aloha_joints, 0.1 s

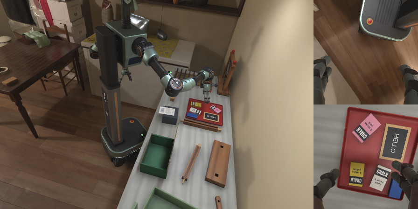R joints 2 66 98 61 -86 133, 460 -533 948, 16 -7 -98, -58 -81 -4, 99, tips 0 -59 146, 12 57 147, -12 57 147. L joints -38 26 109 29 -74 17, 180 321 679, -9 -10 -99, -98 -18 11, 126, tips 0 75 145, 12 -74 147, -12 -74 147. Torso joints 742. Base. Camera -563 -1231 1831, 47 60 -65, 82 -56 8
[-0.665, 0.456, 1.909, 0.500, -1.290, 0.303, 1.00, 0.000, 0.075, 0.145, 0.012, -0.074, 0.147, -0.012, -0.074, 0.147, 0.035, 1.153, 1.714, 1.072, -1.507, 2.328, 0.78, 0.000, -0.059, 0.146, 0.012, 0.057, 0.147, -0.012, 0.057, 0.147, 0.742, 0.000, 0.000, 0.000]

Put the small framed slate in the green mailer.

[-0.665, 0.456, 1.908, 0.499, -1.291, 0.302, 1.00, 0.000, 0.075, 0.145, 0.012, -0.074, 0.147, -0.012, -0.074, 0.147, 0.166, 1.070, 1.481, 1.014, -1.616, 2.225, 0.79, 0.000, -0.058, 0.146, 0.012, 0.057, 0.147, -0.012, 0.057, 0.147, 0.742, 0.000, 0.000, 0.000]
